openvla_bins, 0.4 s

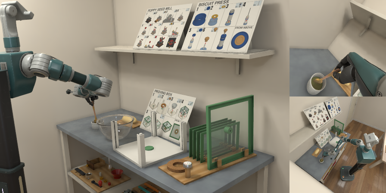R -368 49 2111, 19 78 60, 30 -63 72, 0, tips 16 38 124, 17 53 125, 7 45 63, -10 43 56, -22 41 51. Base. Camera 710, -5 -97 -23

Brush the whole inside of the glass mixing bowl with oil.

127 111 124 128 128 128 1 128 128 128 128 128 128 128 128 128 128 128 128 128 128 128 128 128 128
